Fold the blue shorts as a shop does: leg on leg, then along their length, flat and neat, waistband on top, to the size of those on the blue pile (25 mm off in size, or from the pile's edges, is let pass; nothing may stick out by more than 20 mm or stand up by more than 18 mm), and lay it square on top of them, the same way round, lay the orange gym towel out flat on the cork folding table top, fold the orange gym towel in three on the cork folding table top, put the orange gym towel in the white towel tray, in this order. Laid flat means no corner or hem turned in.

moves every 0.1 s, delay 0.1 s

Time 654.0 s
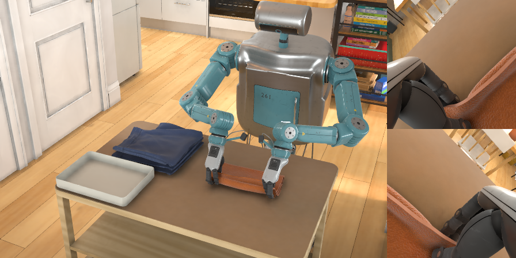C528 R521748624505599510458511410012t515521624i521547625m504549625e501711708 L567748605504599510542489590011t515480624i520457623m504451624e644708645

Rt501517496i499492496m501494498
Lt502482497m501503499
Rt502518497 Lt502481497m501504499
hold
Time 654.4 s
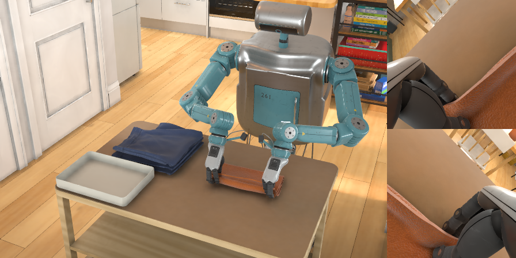C528 R521748624505599509458510410008t515523625i522545624m505546624e501711708 L567748605504599510542489590008t515476625i520454624m504453625e644708645

hold
Rm500496498 Lm500505498
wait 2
R499501500 L501501499499500500500
R499498500 L501498500t501482496
R500494501499500501500t501517496 L501493500499500500500
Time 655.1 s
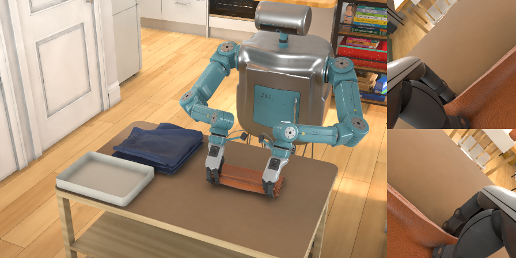C528 R521747624505599510458511410007t515524625i522545624m505546625e501710708 L567747605504599510542490590008t515476625i520454624m504453625e644708645

R500488502498500501500 L501488500498500500500e503492497
R500483503 L501483502498500501500
R501480503498500501500 L501480503498500501500
R501479503498500501500 L501479503498500501500
